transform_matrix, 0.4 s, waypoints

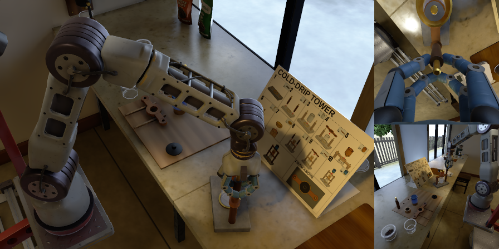R 715 -300 219, 1 -1 -100, 86 -52 1, 15, tips 19 -15 146, 18 16 146, -18 5 142, -18 -5 142. Base. Camera 279 -761 1089, 36 60 -71, 85 -52 0
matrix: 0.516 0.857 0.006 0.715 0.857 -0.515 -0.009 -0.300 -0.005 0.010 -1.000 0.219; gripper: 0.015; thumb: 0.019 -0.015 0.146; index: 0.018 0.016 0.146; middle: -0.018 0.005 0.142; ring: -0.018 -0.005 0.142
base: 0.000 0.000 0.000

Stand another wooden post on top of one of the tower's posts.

matrix: 0.516 0.857 0.007 0.715 0.857 -0.516 -0.009 -0.300 -0.004 0.011 -1.000 0.214; gripper: 0.003; thumb: 0.018 -0.016 0.146
